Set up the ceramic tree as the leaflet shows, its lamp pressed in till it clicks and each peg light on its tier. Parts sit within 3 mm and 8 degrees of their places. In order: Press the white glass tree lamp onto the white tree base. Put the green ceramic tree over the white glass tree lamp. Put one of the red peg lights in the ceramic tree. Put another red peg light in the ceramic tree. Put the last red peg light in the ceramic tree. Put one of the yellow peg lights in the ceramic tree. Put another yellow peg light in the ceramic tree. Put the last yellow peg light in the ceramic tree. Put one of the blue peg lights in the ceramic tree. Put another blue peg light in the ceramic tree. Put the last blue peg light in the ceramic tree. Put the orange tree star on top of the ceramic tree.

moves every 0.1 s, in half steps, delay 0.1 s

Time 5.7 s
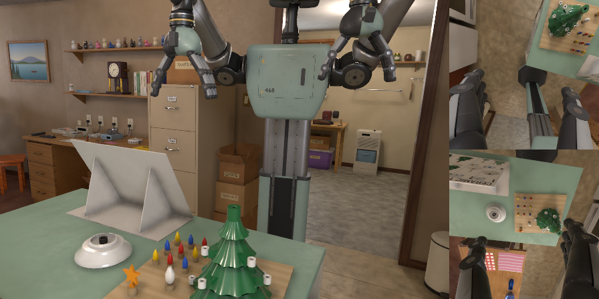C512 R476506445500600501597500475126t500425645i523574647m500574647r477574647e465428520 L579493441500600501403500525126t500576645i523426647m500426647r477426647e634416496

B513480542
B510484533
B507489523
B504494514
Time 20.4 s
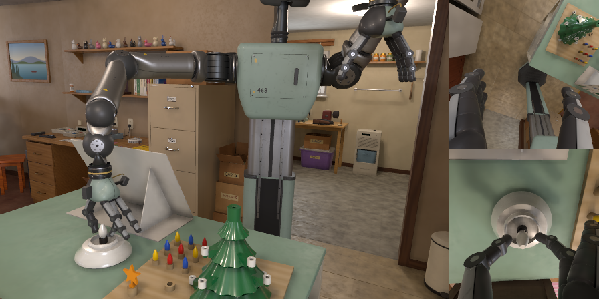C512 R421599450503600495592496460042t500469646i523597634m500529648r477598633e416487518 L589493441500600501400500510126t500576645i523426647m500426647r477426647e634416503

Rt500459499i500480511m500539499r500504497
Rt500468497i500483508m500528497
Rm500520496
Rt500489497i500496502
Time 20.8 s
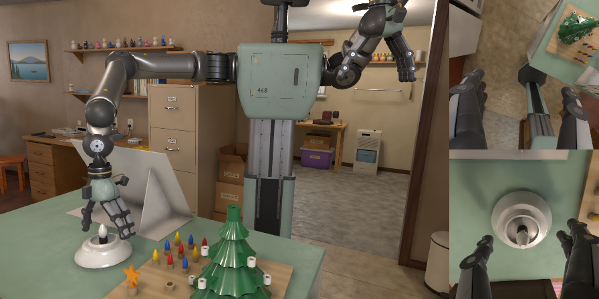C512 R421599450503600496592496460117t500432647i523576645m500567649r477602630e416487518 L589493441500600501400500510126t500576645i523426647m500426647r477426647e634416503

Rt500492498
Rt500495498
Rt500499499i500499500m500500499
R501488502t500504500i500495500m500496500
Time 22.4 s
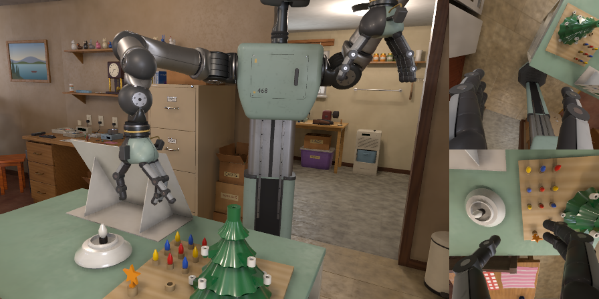C512 R453568432503600497593496464071t500450645i523538647m500539647r477602629e427474504 L589493441500600501400500510126t500576645i523426647m500426647r477426647e634416503

R600458449500496500500t500510500i500495500m500495500e583468436
R603460446500496500500t500510500i500497500m500496500e593472437
R600458447500496500500t500510500e598480440
R602458448501496498500t500501499i500497499e609474446
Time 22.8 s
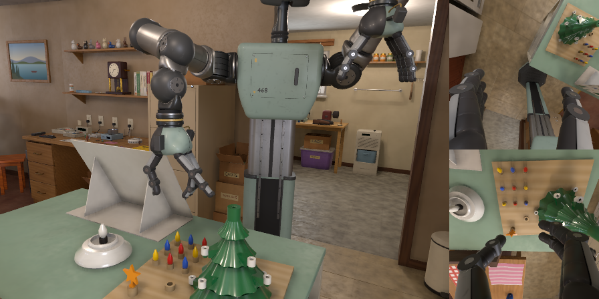C512 R475559420503600498594497467054t500460645i523532647m500532647r477602629e444468491 L589493441500600501400500510126t500576645i523426647m500426647r477426647e634416503

R598460449500496500500t500507498i500493498m500493498r500498501e615476454
R593460451500496500500t500502500i500499500m500500499r500500499
R587464456t500502500i500500501m500500499r500501499
R570474466500498500500t500502501i500503501m500503501
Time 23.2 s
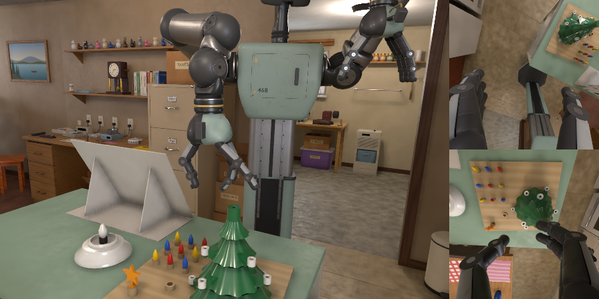C512 R497551409503600499595496469046t500465644i523529646m500529646r477601630e467463481 L589493441500600501400500510126t500576645i523426647m500426647r477426647e634416503

R548486476
R529500487500498500500
R511514497t500501500
R501514502
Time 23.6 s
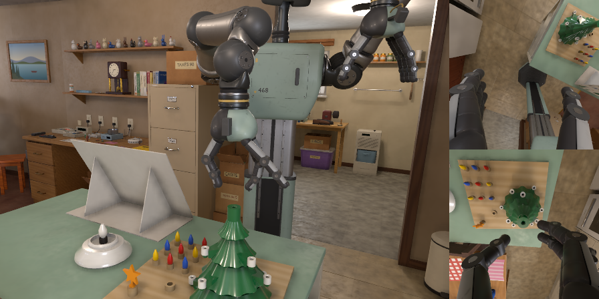C512 R507549403503600500596497471046t500467645i523531647m500531647r477603629e485465477 L589493441500600501400500510126t500576645i523426647m500426647r477426647e634416503

R496506505
hold
hold
hold
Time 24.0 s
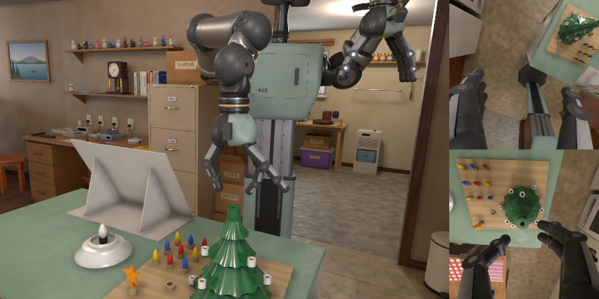C512 R507551403503600500596497471046t500467645i523531647m500531647r477603629e486466476 L589493441500600501400500510126t500576645i523426647m500426647r477426647e634416503

hold
R496500505
R494500507
R495500509
hold
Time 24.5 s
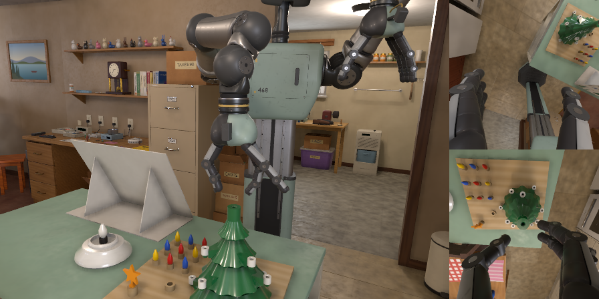C512 R506551403503600500596497471046t500467645i523531647m500531647r477603629e485466476 L589493441500600501400500510126t500576645i523426647m500426647r477426647e634416503

hold
hold
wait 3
R498508506t500504500i500497500m500496500
R500520506t500505499i500496499m500496499r500499501
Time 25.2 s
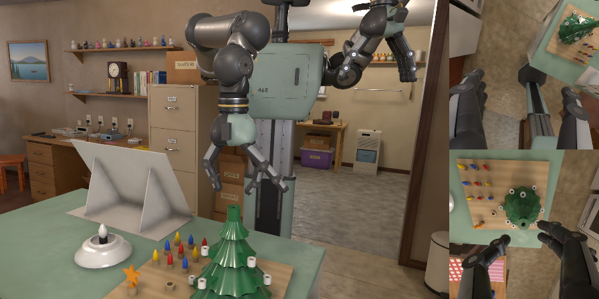C512 R506551404503600499596497471046t500467645i523531647m500531647r477603629e485466477 L589493441500600501400500510126t500576645i523426647m500426647r477426647e634416503

R502536507t500501500i500498500m500499500r500500501
R500546506t500502500i500498500m500498500
R498546506t500508498i500494499m500494499r500497502
R498538506t500501500i500499500m500499500r500499500
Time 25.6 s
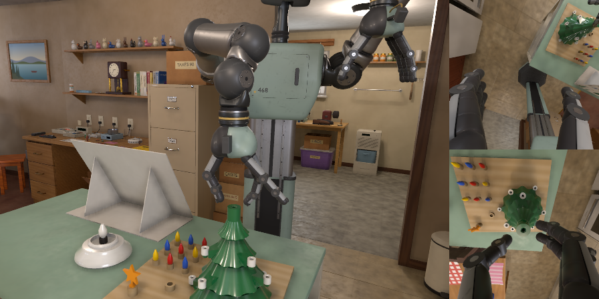C512 R507558404503600500596497471041t500470645i523528647m500528647r477603629e484470476 L589493441500600501400500510126t500576645i523426647m500426647r477426647e634416503

R499528504t500501500i500499500m500499500
R498520506t500499501r500502498
R498510506
Rr500502498
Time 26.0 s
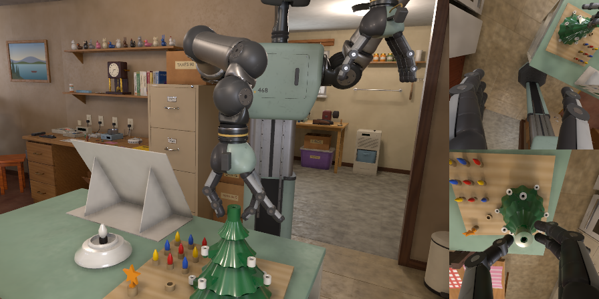C512 R507565404503600500596497471035t500473645i523526646m500526646r477598634e484474475 L589493441500600501400500510126t500576645i523426647m500426647r477426647e634416503

R499498504
hold
Rt500502500i500499500m500499500r500507494
Rt500505500i500496500m500496500r500507494
Rt500505500m500496500
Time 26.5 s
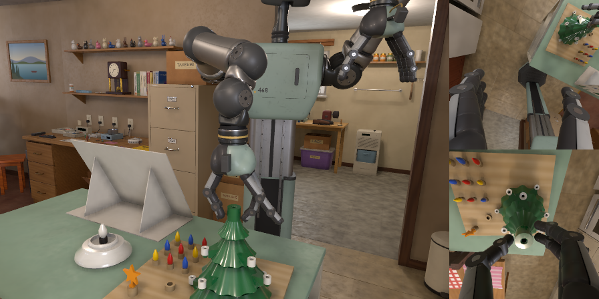C512 R507566404503600499596497471033t500474645i523525646m500525646r477599632e484475475 L589493441500600501400500510126t500576645i523426647m500426647r477426647e634416503

Rt500505500i500496500m500496500
Rt500505500i500496500m500496500
Rt500505500i500496500m500496500
Rt500502500i500496500m500496500
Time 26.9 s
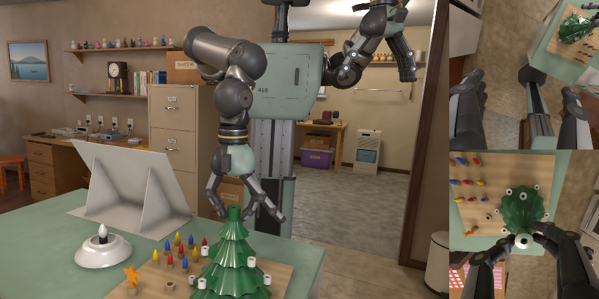C512 R507566404503600499596497471024t500479645i523520646m500520646r477601631e484475475 L589493441500600501400500510126t500576645i523426647m500426647r477426647e634416503

Rt500499500i500496500m500499500
Ri500496500m500501500
Ri500496500
Ri500496500
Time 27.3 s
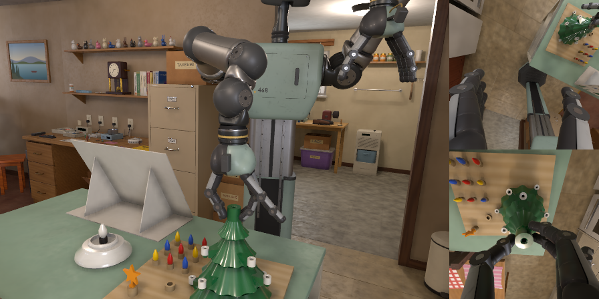C512 R507566404503600499596497471024t500478645i523516646m500520647r477601631e484475475 L589493441500600501400500510126t500576645i523426647m500426647r477426647e634416503

Ri500496500
Ri500496500
Rt500501500i500501500
Rt500508497i500496498m500494498r500501499
Rt500512496i500492497m500491497r500497503
Rr500493505
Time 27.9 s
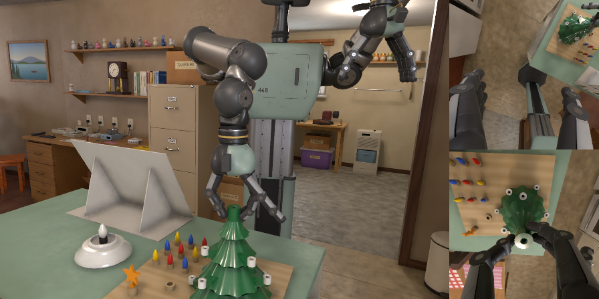C512 R507566404503600499596497471023t500479645i523513646m500520646r477601631e484475475 L589493441500600501400500510126t500576645i523426647m500426647r477426647e634416503

Rt500512496i500492497m500491497r500492506
Rt500513495i500491496m500489497r500494505
Rt500515494i500490496m500488496r500493504
Rt500516494i500489496m500487496r500493504
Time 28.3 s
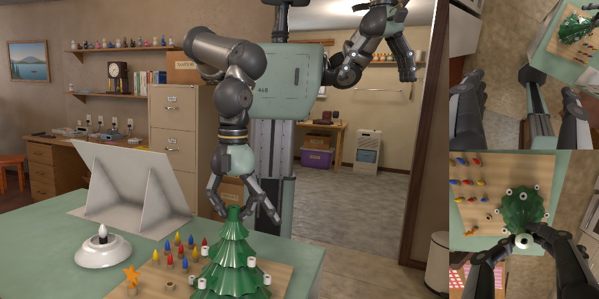C512 R507566404503600499596497471019t500481644i523510646m500518646r477593637e484475475 L589493441500600501400500510126t500576645i523426647m500426647r477426647e634416503

R498496506r500494504
R498486506t500517493i500489495m500486495r500493504
R499474504t500519492i500487494m500484494
R499464504t500520491i500486494m500482493r500497501
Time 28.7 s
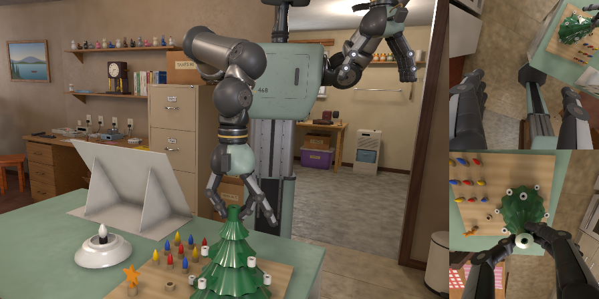C512 R507565404503600500596497471018t500482644i523509646m500518646r477585642e483474475 L589493441500600501400500510126t500576645i523426647m500426647r477426647e634416503

R500462506t500521490i500486493r500498501
R500470508i500485493m500481492r500497501
hold
hold
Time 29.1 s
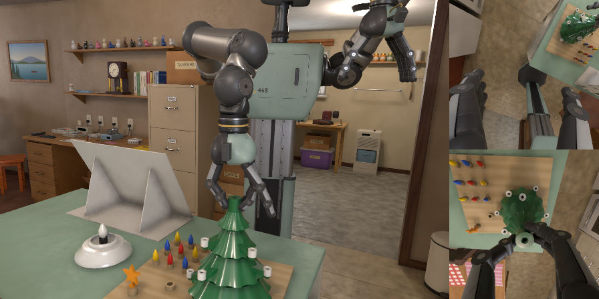C512 R507560404503600499596497471018t500482644i523509646m500518646r477581644e483471476 L589493441500600501400500510126t500576645i523426647m500426647r477426647e634416504

hold
hold
hold
hold
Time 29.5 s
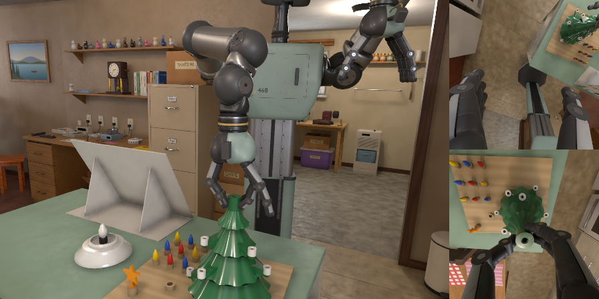C512 R507560404503600500596497471018t500482644i523509646m500518646r477578645e483471476 L589493441500600501400500510126t500576645i523426647m500426647r477426647e634416504

hold
hold
R500492506
R500492506
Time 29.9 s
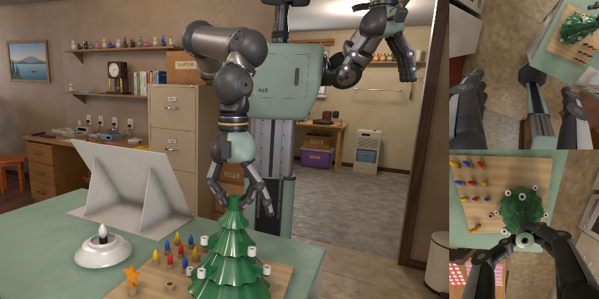C512 R507559404503600499596497471018t500482644i523509646m500518646r477578645e483471476 L589493441500600501400500510126t500576645i523426647m500426647r477426647e634416504

hold
hold
R498484508
R498472508
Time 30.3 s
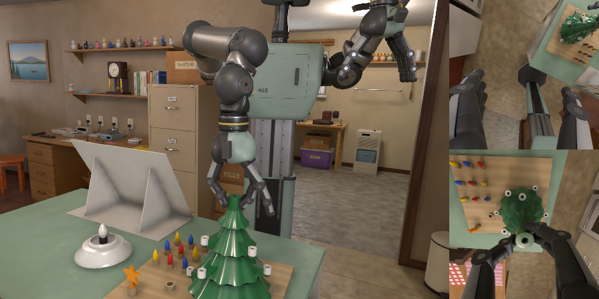C512 R507559404503600499596497471018t500482644i523509646m500518646r477578645e483471476 L589493441500600501400500510126t500576645i523426647m500426647r477426647e634416504

R498454508
R495442511
R482440518500502500500e487464511
R466446526500504500500e466454517
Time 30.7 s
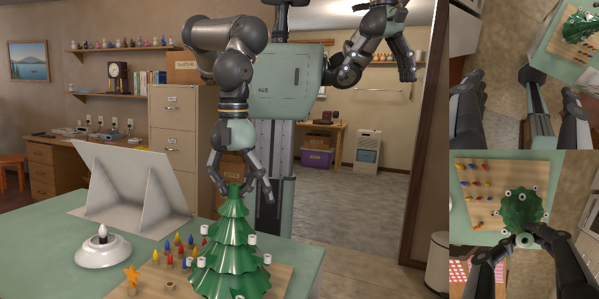C512 R506550405504600499596496471018t500482644i523509646m500518646r477578645e480464478 L589493441500600501400500510126t500576645i523426647m500426647r477426647e634416504

R444462536500506500500e444460522
R425474545500506500500e424472526
R414482553500508500500e417480530
R410482554500508500500e417482537
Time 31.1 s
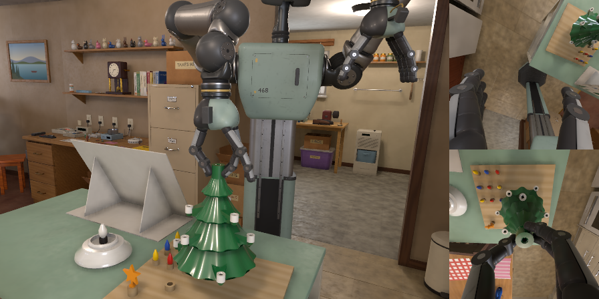C512 R495544411503600499594496467018t500482644i523509646m500518646r477578645e468457482 L589493441500600501400500510126t500576645i523426647m500426647r477426647e634416504

R410482554500508500500e423488538
R414482553502508501500e430492542
R414480553502508501500e433494546
R417482551502508501500e439498545
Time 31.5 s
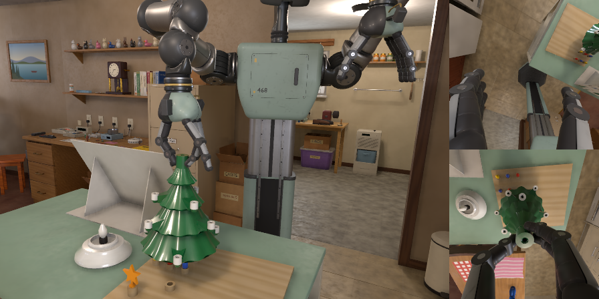C512 R475542421503600498592496461018t500482644i523509646m500518646r477578645e448454492 L589493441500600501400500510126t500576645i523426647m500426647r477426647e634416503

R422482549500508500500e448496544
R431484545500508500500e458496538
R447488535500506500500e471498529
R464492523502504501500t500520491i500486494m500480492r500499500e485500517
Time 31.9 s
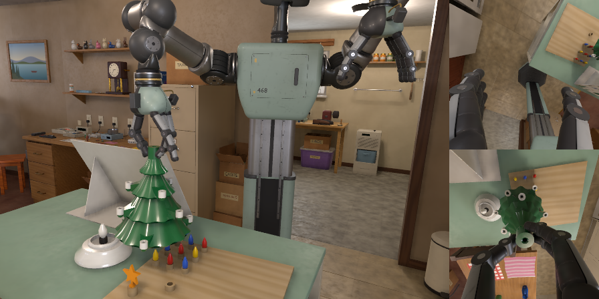C512 R457539431503600498590496456018t500483644i523509646m500518646r477578645e434453504 L589493441500600501400500510126t500576645i523426647m500426647r477426647e634416503

R482500514e495504503
R496506505e499508498
Re504504495
R503496503
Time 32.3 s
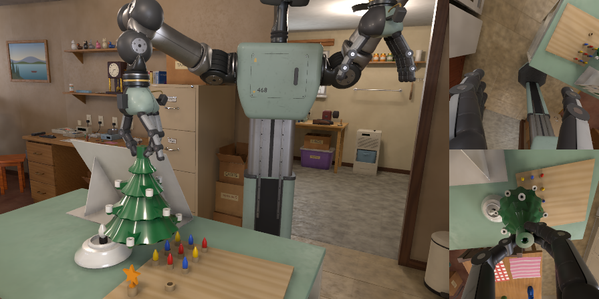C512 R452541434503600499589497454018t500483644i523509646m500518646r477577645e431455506 L589493441500600501400500510126t500576645i523426647m500426647r477426647e634416503

hold
hold
hold
hold
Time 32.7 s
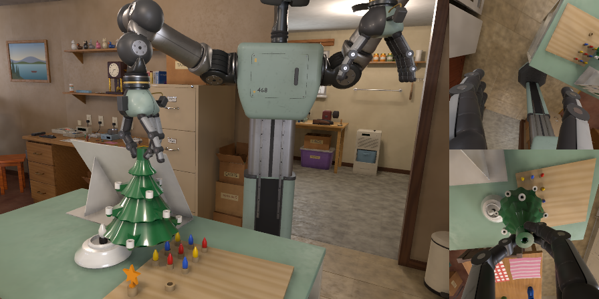C512 R452541434503600499589497454018t500482644i523509646m500518646r477577645e431455506 L589493441500600501400500510126t500576645i523426647m500426647r477426647e634416503

R506490500
hold
R506492502
hold
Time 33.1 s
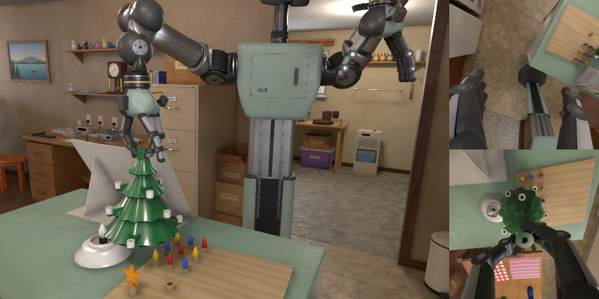C512 R452541434503600499589497454018t500482644i523509646m500518646r477577645e432454506 L589493441500600501400500510126t500576645i523426647m500426647r477426647e634416503

hold
hold
hold
hold
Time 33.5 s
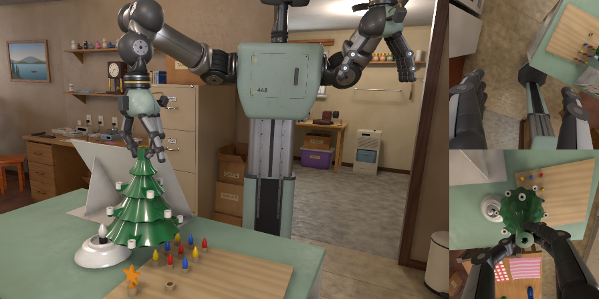C512 R452541434503600499589497454018t500482644i523509646m500518646r477577645e432454506 L589493441500600501400500510126t500576645i523426647m500426647r477426647e634416503

R496492507
R486492513
R469492520500502500500
R453492528501502498500
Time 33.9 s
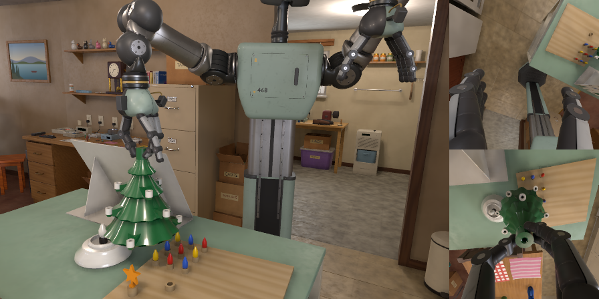C512 R450541435503600499589497454018t500482644i523509646m500518646r477577645e429455508 L589493441500600501400500510126t500576645i523426647m500426647r477426647e634416503

R436492536
R424492541501502498500i500487494m500480491e471504536
R422494542501502498500e473504536
R422494540501502498500e476508535
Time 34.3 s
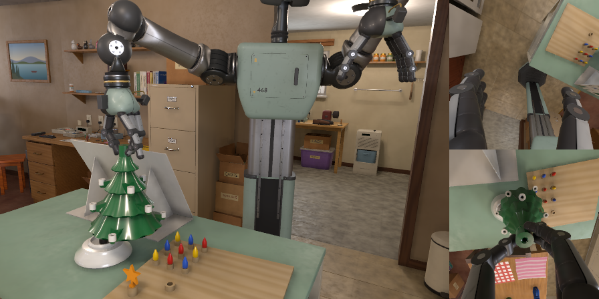C512 R434541442505600499588495453018t500482644i523509646m500518646r477577645e422456517 L589493441500600501400500510126t500576645i523426647m500426647r477426647e634416503

R434494535e483508524
R448498529502502501500e489506516
R469510520e495508505
R486526513e496514499
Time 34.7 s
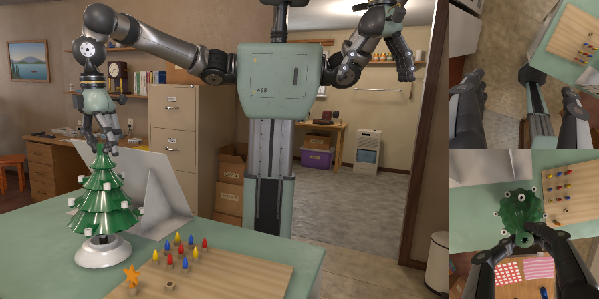C512 R420542449506600499587494451017t500482644i523509646m500518646r477577645e418459523 L588493441500600501400500510126t500576645i523426647m500426647r477426647e634416503

R496538507e498518493
R501540504e498518491
R503530505e501514490
R503516503e502508492
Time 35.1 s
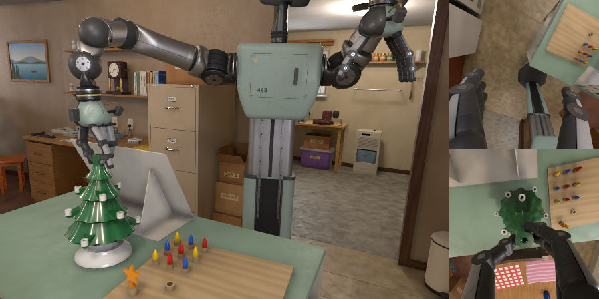C512 R419552449506600500587495451018t500482644i523509646m500518646r477577645e417463523 L589493441500600501400500510126t500576645i523426647m500426647r477426647e634416503

R503502503e502506492
Re504498493
hold
R503492503501500498500
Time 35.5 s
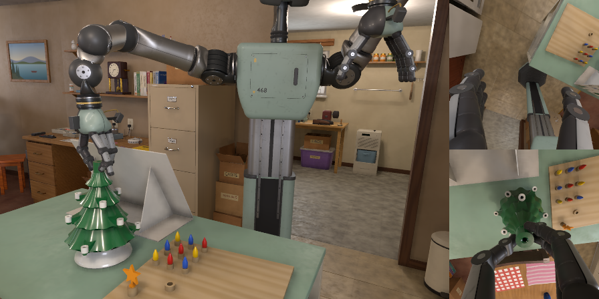C512 R418554450506600500587495451018t500482644i523509646m500518646r477577645e416463523 L589493441500600501400500510126t500576645i523426647m500426647r477426647e634416503

R503492503
hold
hold
Rm500479490
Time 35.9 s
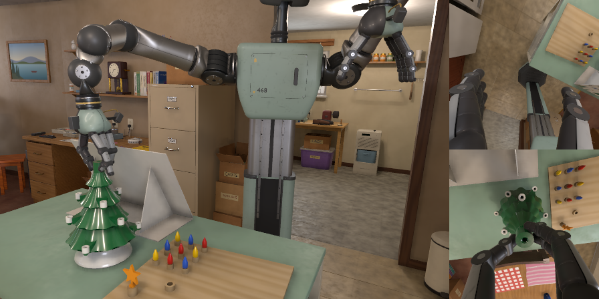C512 R418554449507600500587494451018t500482644i523509646m500518646r477577645e417463522 L589493441500600501400500510126t500576645i523426647m500426647r477426647e634416503

hold
hold
R505496504
R505502505
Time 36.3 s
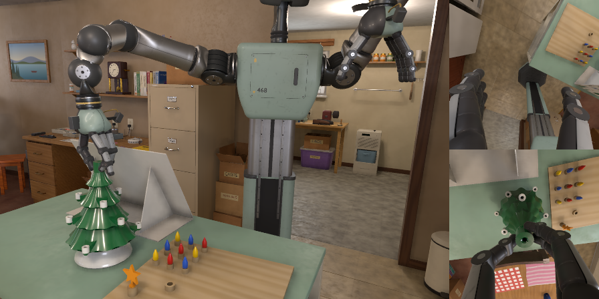C512 R419554450507600500587494451017t500482644i523509646m500518646r477577645e417463522 L589493441500600501400500510126t500576645i523426647m500426647r477426647e634416503

R503508505
R503510505
R501508502
R502504499
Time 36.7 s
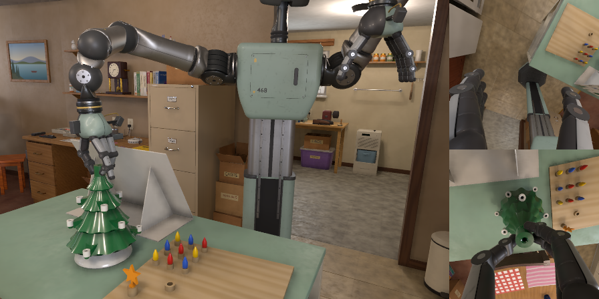C512 R419557450507600500587494451017t500482644i523509646m500518646r477577645e416465522 L589493441500600501400500510126t500576645i523426647m500426647r477426647e634416503

R504498499
R503496503
hold
R503496505
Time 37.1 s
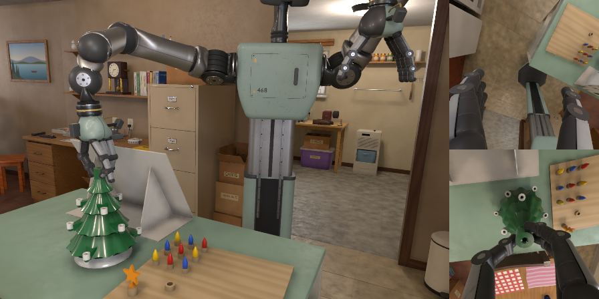C512 R419558449507600500587494451017t500482644i523509646m500518646r477577645e417465521 L589493441500600501400500510126t500576645i523426647m500426647r477426647e634416503

R503500505t500516493i500492496m500480491
Rt500509499i500502501m500489497r500504498
Rt500486507i500538507m500513505r500513494
Rt500461506i500567500m500541504r500516491
Rt500446500i500582484m500546501r500517489
Rt500458497i500560477m500543496r500513491
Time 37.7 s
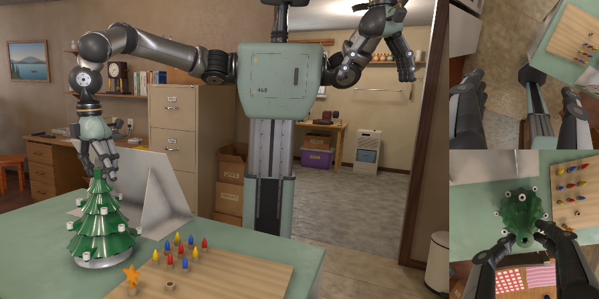C512 R419558450507600500587494451043t500471650i523541653m500531651r477588640e416465521 L589493441500600501400500510126t500576645i523426647m500426647r477426647e634416503

Rt500472494m500524495r500509493
Rt500486495r500505496
Rt500492497i500507494
Rt500497498i500505495m500500499
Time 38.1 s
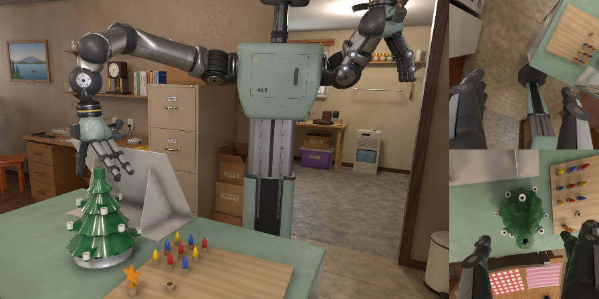C512 R419559450507600500587494451126t500429647i523597634m500572647r477600631e416465522 L589493441500600501400500510126t500576645i523426647m500426647r477426647e634416503

R503484503t500503499m500496500
R503468503t500507499m500492500
R512452501498502501500t500509500m500490500
R524448503499506502500t500510499m500490499
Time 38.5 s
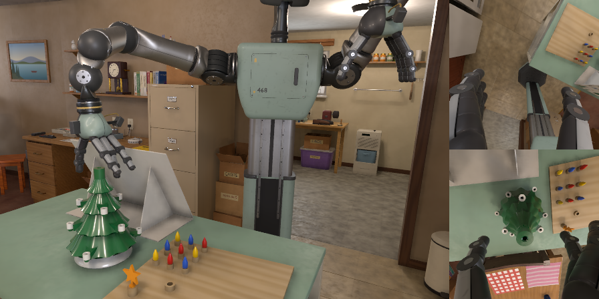C512 R419556450507600500587494451121t500430645i523602629m500569647r477601630e416464522 L589493441500600501400500510126t500576645i523426647m500426647r477426647e634416503

R550462506500510500500t500509500m500490500e507480498
R579486508500516500500t500507500m500490500
R598514507499520502500t500506500m500489500
R610540506499522502500t500506500m500489500
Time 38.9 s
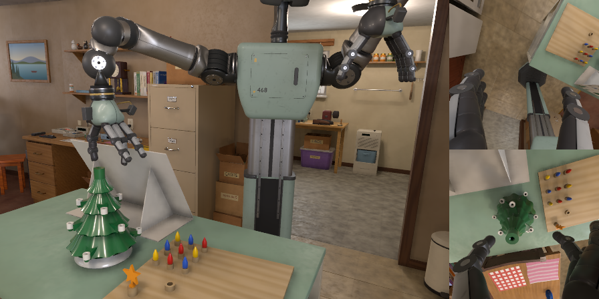C512 R432549450505600498582495443095t500441646i523602629m500554647r477601630e417462523 L589493442500600501400500510126t500576645i523426647m500426647r477426647e634416503

R608560508500524500500t500507500m500489500
R602572506498522499500t500508499m500489500e520518458
R600580507498522499500t500508499m500488500
R600580507500520500500t500509500m500488500
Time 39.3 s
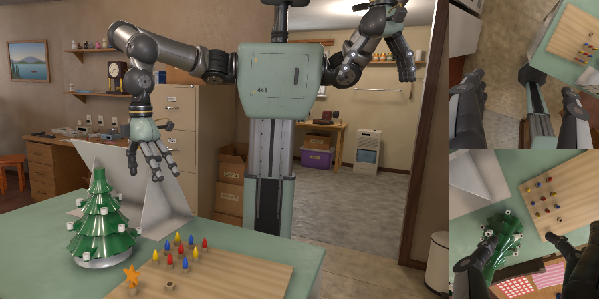C512 R452561451504600498572496431077t500447645i523602629m500542647r477601630e419465517 L589493441500600501400500510126t500576645i523426647m500426647r477426647e634416503

R598580507500520500500t500509500m500488500
R598580507498520499500t500509500m500488500
R596578506498520501500t500509500m500493500e551542436
R590574507498520501500t500509500m500495500e557540437
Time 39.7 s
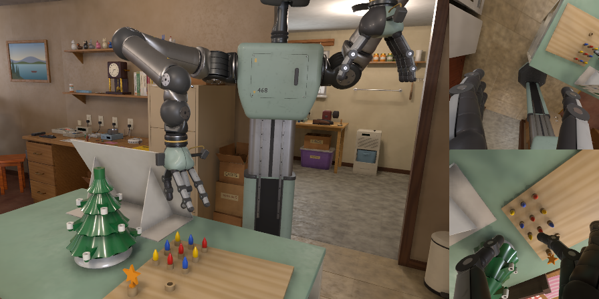C512 R476582453502600497559496419051t500458645i523602629m500527647r477601630e431475500 L589493441500600501400500510126t500576645i523426647m500426647r477426647e634416503

R567564504498516499500t500510500m500496500
R545552504498510499500t500512500
R522540504t500512500
R508528502t500503499i500500501m500494498
